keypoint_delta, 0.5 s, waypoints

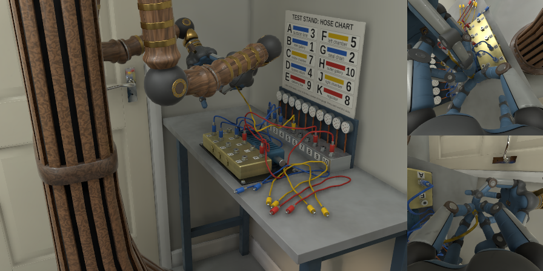R 53 409 1499, -50 56 66, 32 -58 75, 8, tips 0 -14 178, 14 0 179, -1 14 179, -14 0 178. L 40 433 1516, 43 71 -56, -79 0 -61, 0, tips 0 9 162, 115 0 177, 0 -9 162, -115 0 177. Camera 1485, -1 38 93, 100 3 0

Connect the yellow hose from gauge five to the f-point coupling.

R500501499503493508498503495t500528480i459501467m502459468r538500469 L480506526487500489512500509t500509500i519500490m500490500r483500491
